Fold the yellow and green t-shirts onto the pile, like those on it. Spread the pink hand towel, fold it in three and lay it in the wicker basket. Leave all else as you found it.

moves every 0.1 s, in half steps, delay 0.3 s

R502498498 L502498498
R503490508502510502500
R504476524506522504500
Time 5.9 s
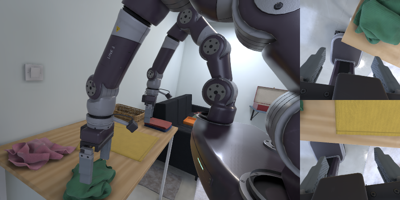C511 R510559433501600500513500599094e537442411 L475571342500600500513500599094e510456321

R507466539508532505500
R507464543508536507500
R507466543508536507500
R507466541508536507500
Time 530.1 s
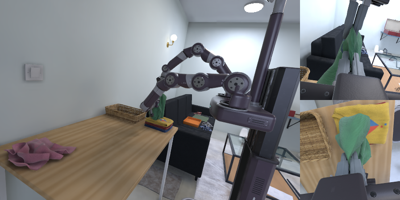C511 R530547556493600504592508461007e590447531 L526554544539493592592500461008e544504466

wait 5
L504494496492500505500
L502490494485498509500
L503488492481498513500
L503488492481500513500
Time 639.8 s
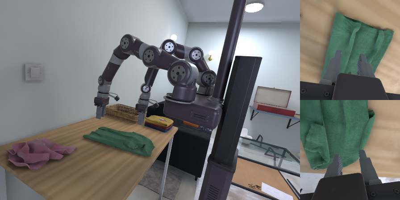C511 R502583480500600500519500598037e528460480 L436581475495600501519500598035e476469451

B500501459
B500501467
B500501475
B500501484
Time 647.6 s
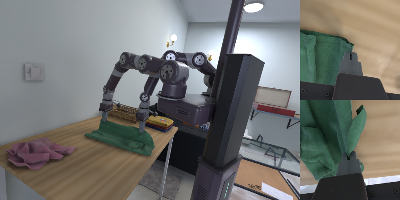C511 R503596474505600500534498594004e529475473 L432597500493600506529497596002e471487466

hold
R502498498 L504500500
R499496486500496498500 L506510504
R494494473500492496500 L506520506
R492502465500492494500 L502520500500500498500
R493512463500494496500 L497518490498500498500
R492522465 L494514477498500498500
R492526467 L492514469496500498500
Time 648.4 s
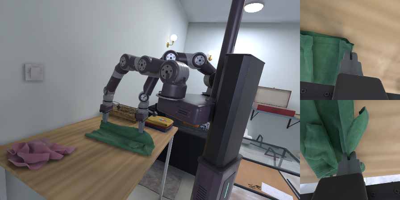C511 R502596470508600501530497595004e529476470 L433601500494600505529497596002e471491467

R494530473500500498500 L492516465496500498500
R496532478500500496500 L492520465496500496500
R497532484 L492520471496500496500
R499526490 L494518475
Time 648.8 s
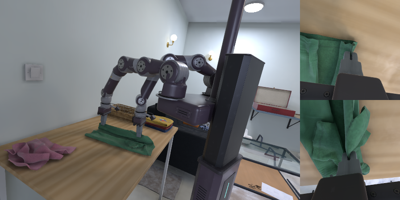C511 R500601463509600501529496596004e527483465 L431605495496600503529498596002e469494464

R502514496 L499510486498500500500
R504504498 L502502494
hold
R502498500
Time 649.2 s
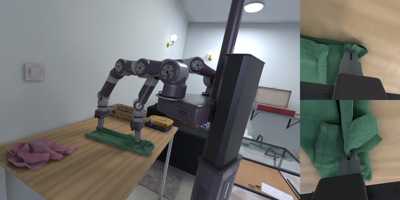C511 R499607461511599501529496596004e526489464 L429609490498600501529499596002e467498462

hold
hold
R507494513500500502500 L506492506
R510490525500500504500 L509488515
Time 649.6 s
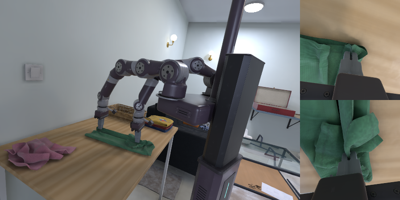C511 R499607461511599501529496596004e526489463 L429609490498600501529500596002e467498462

R514488533500500506500 L510484523
R515492537 L510486527502500502500
R513496539500500504500 L512488531
R513502541500500504500 L514492533
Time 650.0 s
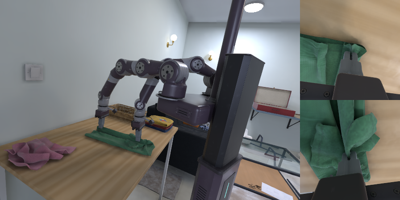C511 R500606464509600501529497596004e527487465 L430608491498600501529500596002e467497463

R513506539500500506500 L514494533504502502500
R514508535 L512498531
R509506521 L509498521504500502500
R506502506502498502500
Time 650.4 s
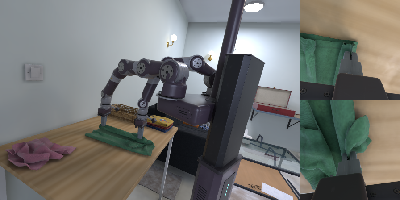C511 R502606472506600500530498596004e527485471 L432606498497600502529499596002e470497466

hold
hold
hold
hold
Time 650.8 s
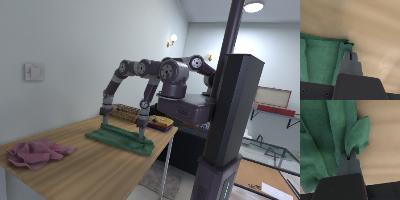C511 R504607476503600500529499596004e527485474 L433606502496600504529497596002e471497467

R500496496500500500532
R501494492
R499490488
R499486486
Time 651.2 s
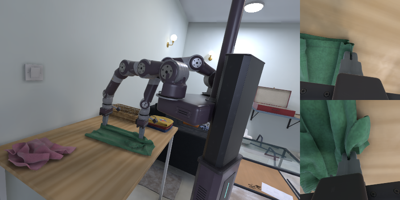C511 R503607475503600500529499596018e527485474 L433606502496600504529497596002e471497467

R497474486
R499462492
R503452508500500502500
R512450527500500504500
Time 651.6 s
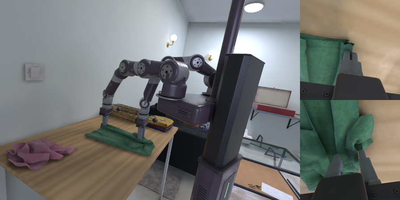C511 R503604473504600500529499596036e528482472 L433606502496600504529497596002e471497467

R519462547
R520480558500500504500
R515492541
hold
